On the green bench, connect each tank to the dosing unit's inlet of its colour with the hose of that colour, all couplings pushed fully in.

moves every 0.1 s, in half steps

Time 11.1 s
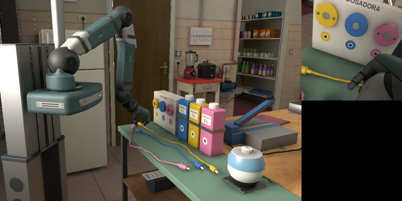C513 R488609584488591539596500529016t515525624i515569625m506544574e469473552

R497522508
R499526509500498500500
R497528508
R498528506500498500500
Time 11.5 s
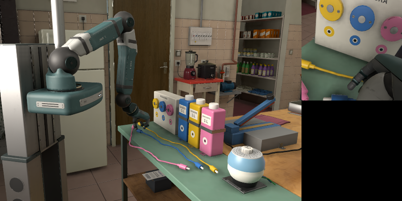C513 R488614586487591539595500530016t515525624i515569625m506544574e470478555

R498524506
R499520504
R499514502
R499510502
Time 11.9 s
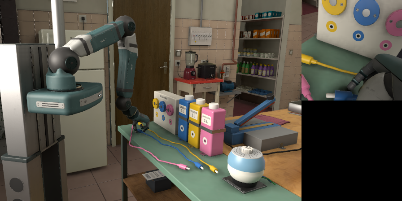C513 R488618586487591539595500531016t515525624i515569625m506544574e471483557

hold
hold
hold
Rt500505500i500496500
hold
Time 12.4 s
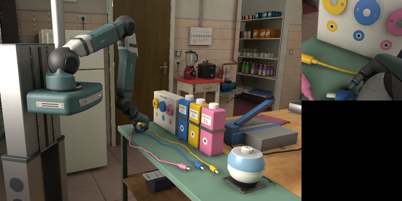C513 R487618587487591539595501531014t515526624i515567625m506543574e471483557

hold
Rt500505500i500496500
Ri500496500
Rt500505500i500496500
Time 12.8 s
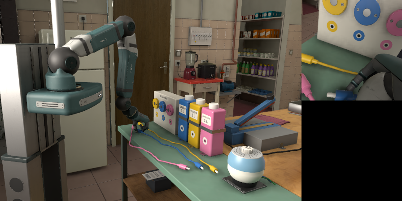C513 R487618587487591539595501531010t515529625i515563625m506543574e471483557

Rt500503500i500501500
Rt500510497i501491497m500500499
Rt501520493i503481493m500500497
Rt502527489i505474489
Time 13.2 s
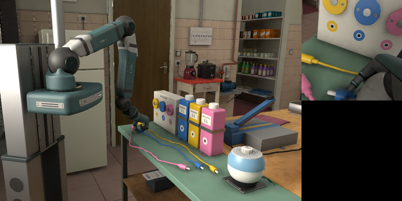C513 R487618587487591539595501531006t516531624i516561625m506544573e471483557

Ri504476490m500500497
Rm500500497
Rm500500497
Rm500500497
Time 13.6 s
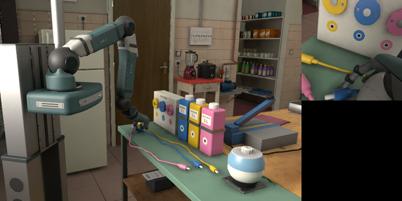C513 R487618587487591539595500531003t515533623i528559625m506544569e471483557

R501502498t503524490i493477489m500500497
hold
Rt507523491i495475489m500500497
Ri503476490m500500497
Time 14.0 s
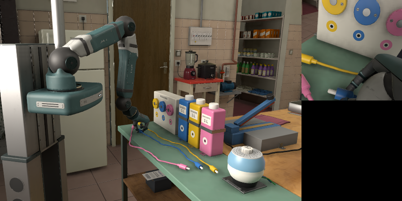C513 R488618587487591539595500531005t517533624i516560625m506544566e471483557

hold
hold
Rt499525490i504478490m500501498
R498500499500500500500t499521492i504481492m500501499
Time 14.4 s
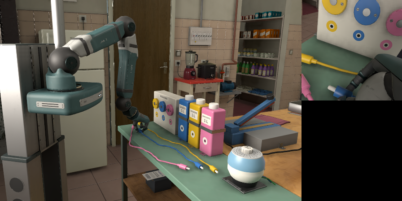C513 R488618586487591539595500531005t520533624i519560625m506544563e471483557

R500500500t499509497i501492497
R502500501t501499500i496500500m500499501
Rt501497500i497502500
R501498498t501496500i499504500
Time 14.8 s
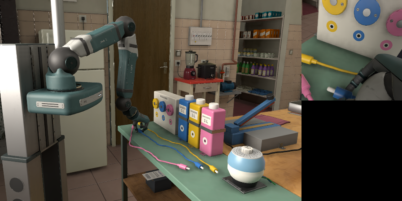C513 R488618587487591539595500531008t520530624i516561625m506544564e471483557

R501496498t499494500i499507500m500500504
R501494498t497495500i499507500m500500504
R499490494t496497500i499504500
R501486491500502500500m500500506
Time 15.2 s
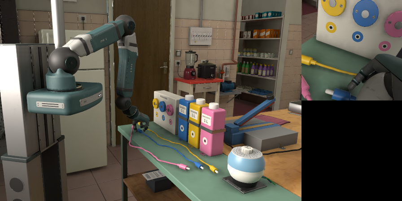C513 R488617586487591539595500531016t518525624i515569625m506544567e471482557

R504472488t498500500
R506458485500504500500m500500505
R504460483500504500500
R503470490m500500502
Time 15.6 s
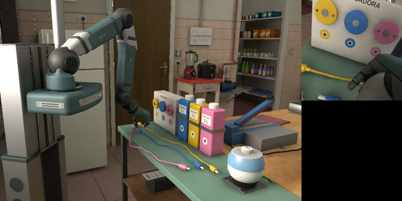C513 R489609583489591539596500528017t516525624i515569625m507543573e470475553

R502484497
hold
hold
R499506502
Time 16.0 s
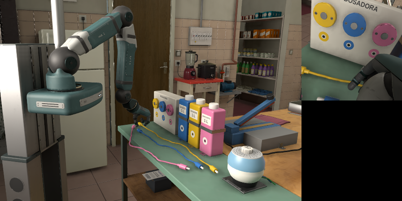C513 R489608583489591539596500528017t516525624i515569625m507543574e469473552

R498514506498498499500
R497520510496494499500
R498524513496494499500
R498526513498494499500
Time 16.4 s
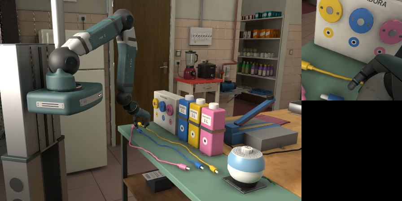C513 R489611585488592537595500531017t516525624i515569625m507543574e470476554

R497526510498494499500
R497522508498496499500
R498518503
R500514503
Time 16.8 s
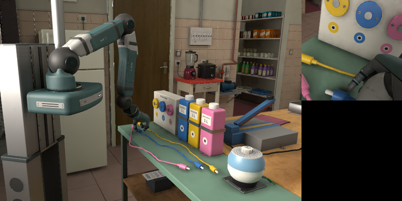C513 R488616586487593536594500534017t516525624i515569625m507543574e470481556

R499510502
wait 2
R500500500
hold
Rt499504500i500496500
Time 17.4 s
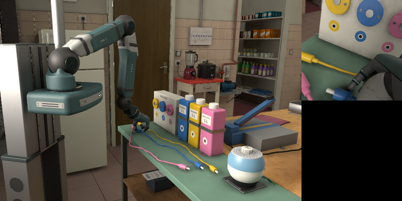C513 R488618587487593536594500534016t516525624i515569625m507543574e471482557

hold
R500498500
Rt500503500i500496500
Rt500503500i500496500
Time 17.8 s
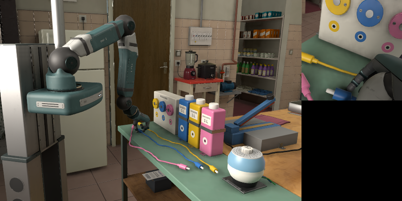C513 R488618587487593536594500534010t515529624i515564625m507543574e471482557

Rt500503500
Rt500503500i500496500
Rt500499500i501496500
Rt501504499i501495499
Rt501515495i502486495m500500497
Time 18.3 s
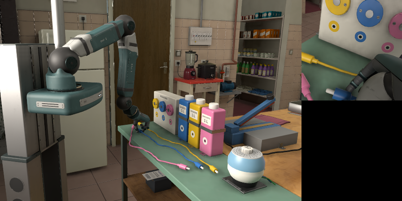C513 R488617587487593536594500534007t515530624i516561625m507543574e471482557

Rt503525491i504479491
Rt502526490i504477490m500500497
Rt503526490i504477490m500500497
Ri501476489m500500497
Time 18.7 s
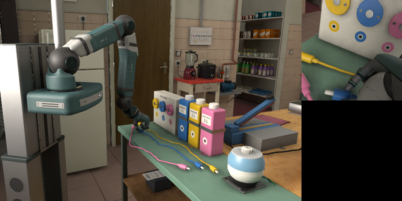C513 R488618587487593536594500534004t514533623i519560625m507543570e471482557

Rm500500497
Rm500500497
hold
Rm500500497
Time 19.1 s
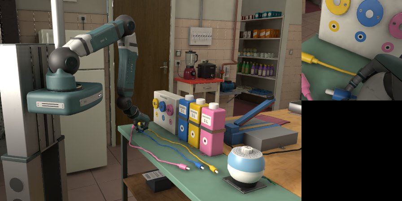C513 R488618587487593536594500534004t515533624i518560625m507543567e471482557

R500494500
R500484500
R503470502500504503500t505525490m500501498
R513458506503512510500
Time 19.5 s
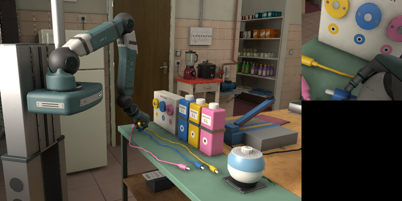C513 R488614587487592536594501533004t515533624i518560625m507544564e470479556

R524454515506520516500
R534464522507530525500
R540474526509538529500
R543480526511540530500
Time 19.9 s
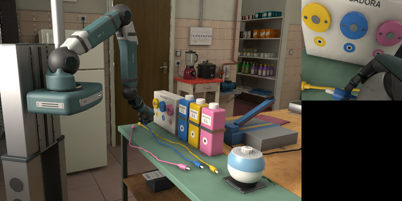C513 R494607591480588544598515514004t515533624i518560625m507544563e467471551

R541482525509540529500
R538484522509542529500
R533488519509542529500t505525490m500501499
R527492514508542527500
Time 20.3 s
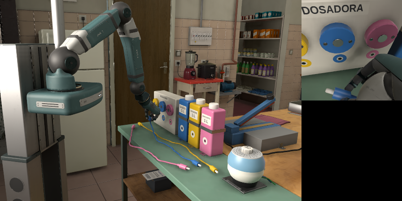C513 R501604596478581555594532491004t515533624i518560625m507544563e467469550

R520496509508542527500
R512500504506542526500
R507502500506544526500
R507504500504544525500
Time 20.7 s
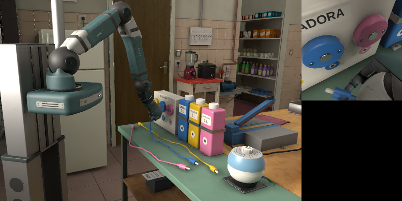C513 R505603599482573566577552464005t516533624i518560625m507545562e467469550

R506504499504544525500
R504504501503544524500t506525490
R504502501503546524500
R504502501501546523500
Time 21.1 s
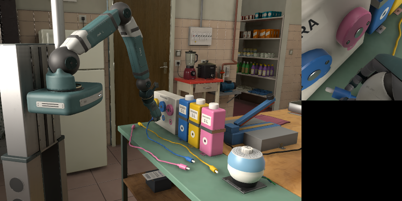C513 R506604599492568573552565444005t518533624i518560625m507545562e467469550

R505502503499544522500
R505504503499540519500
R507502505498536516500
R508502503499530512500
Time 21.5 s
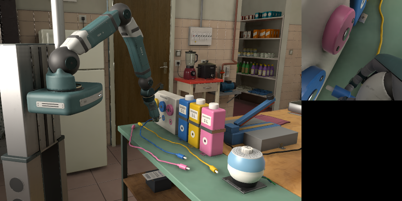C513 R508604600504568573524570433005t519533624i518560625m507545562e467470551

R506500502499522509500
R505500503498516506500
R503500502499510504500
hold
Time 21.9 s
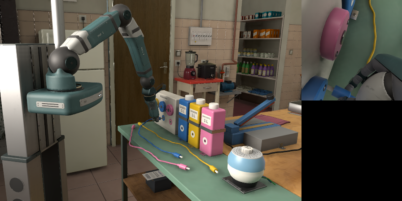C513 R509604601510569572512571430005t519533624i518560625m507545562e467471552

hold
Rt501525490
hold
hold
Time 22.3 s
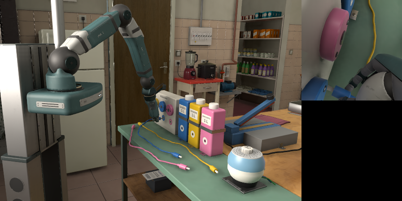C513 R509604600510569572511571430005t518533624i518560625m507545562e467471552

hold
R500500500502492497500
R502502501504486491500
R502502501505482489500
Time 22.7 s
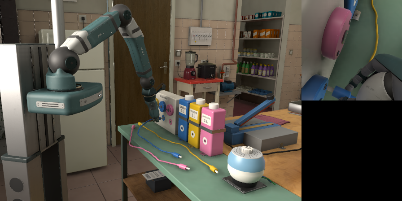C513 R509604601509568572515571431005t518533624i518560625m507545562e467471552

R502502501504484491500
R502500501502490494500
hold
hold
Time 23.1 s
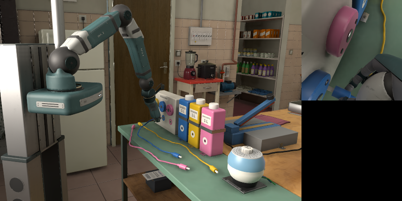C513 R509605601506566575525571435005t518533624i518560625m507545562e467471552

R501500498498502503500
R503500500497502505500
R506500502
R508500503
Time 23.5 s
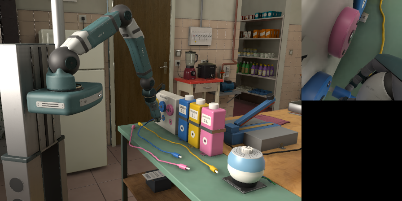C513 R510605601505568573524571433005t518533624i518560625m507545562e468472552

R508500503
R509500504
R509500504500502500500
R509500504
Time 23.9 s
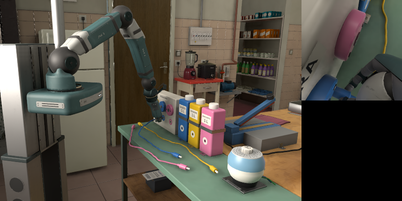C513 R512605602505568573523571433005t517533624i518560625m507545562e468473552

R508498503
R507498505
R507498505
R505500503
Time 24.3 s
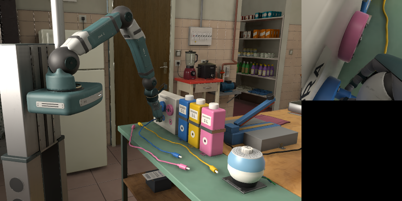C513 R513605602505568573523571433005t517533624i518560625m507545562e469473552

hold
hold
R504498505
R506498509
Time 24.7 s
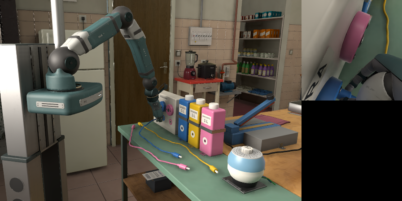C513 R513605603505568573523571433005t517533624i518560625m507545562e469473552

R509498511
R511496513
R512494514t505524490
R514494515
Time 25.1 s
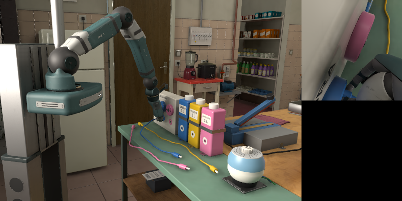C513 R514605604505568573522570433004t517534623i517561625m507545562e469474552

hold
R510496510
hold
hold
R504498505
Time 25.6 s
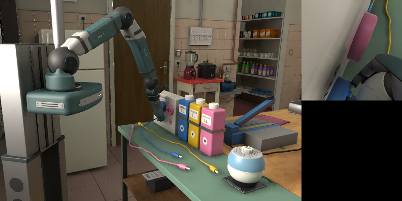C513 R514604604505568573522570432004t517534623i517561625m507545562e469474552

R500498503
R500498500
R497498498t503522491i503474488
R497498498
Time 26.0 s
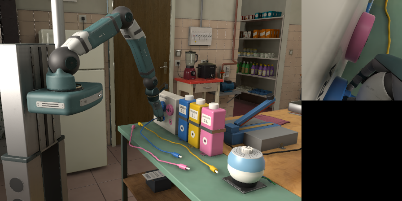C513 R514604604506568573523571433004t519534623i517561625m507545562e469473552

R497498498
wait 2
Rt501512496i502487495
R498498499t500499500i500499500
Rt500498500i500502500
R498496499t500496500i500504500
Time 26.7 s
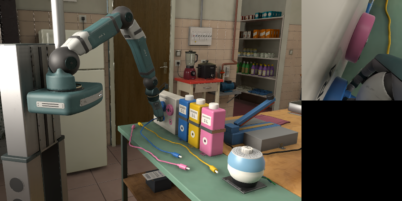C513 R514604604506568573523571433007t518532624i516563626m507545562e469473552

R498496496t499494500i500506500m500500502
R497494493t498494501i499506500m500499506
R494492491t498496501i499503500
R488486486t498498501m500500506
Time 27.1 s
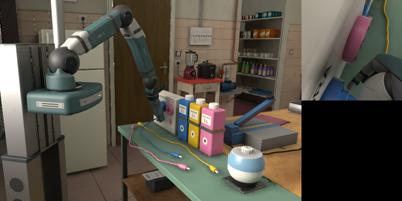C513 R513603603506568573523571433016t517526624i515569625m507544567e468472551

R477470474m500500506
R467456464500498500500m499499505
R460460467503486492500
R456476479504470483500m500500502
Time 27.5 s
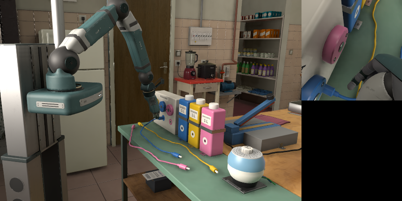C513 R507596597505567574527571434016t516525625i515569625m506543573e464464547

R460496491503460478500
R466510500503456475500m500500501
R468516504504456473500
R469516505502456472500
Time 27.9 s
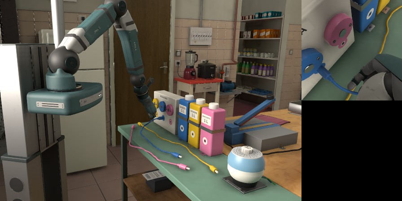C513 R499597596493565576556565449016t516525625i515569625m506544574e462463547

R468516504501456471500
R468516504502456470500
R468514507500458468500
R468514507500458468500
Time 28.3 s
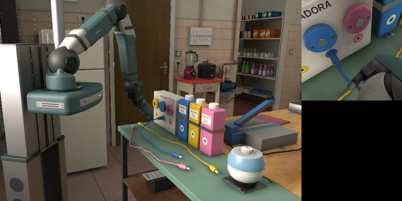C513 R493600597484567572581550471016t516525625i515569625m506543574e463466551

R467516506500460466500
R467518506500460466500
R467518506498460464500
R467518506498462464500
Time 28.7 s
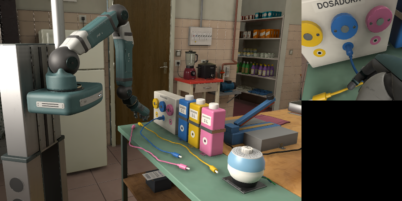C513 R486604598481572566596528497016t516525625i515569625m506543574e463472556

R469518505499466467500
R472518505498472472500
R478516504499476477500
R480512503499482480500
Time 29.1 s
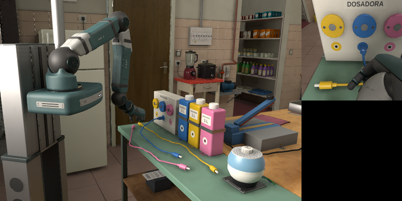C513 R481607598483577561598508517016t516525625i515569625m506543574e464479561

R486508502500486486500
R492506501500492490500
R494504501
hold
